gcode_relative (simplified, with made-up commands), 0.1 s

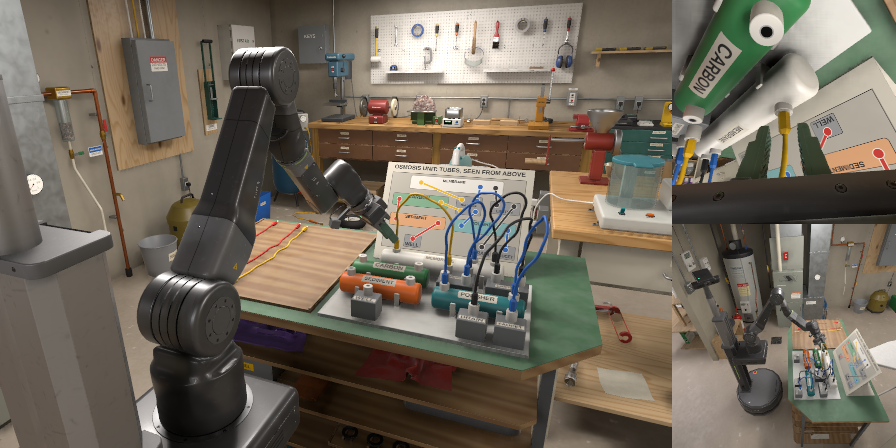R 684 -140 998, 44 -44 -78, 70 72 -1, 26. Base. Camera -433 -467 1445, 86 37 -33, 39 -92 -2

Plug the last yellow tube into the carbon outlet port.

G91 G1 X-13.5 Y12.3 Z5.7 A0.1 B2.3 C0.5 S21.5
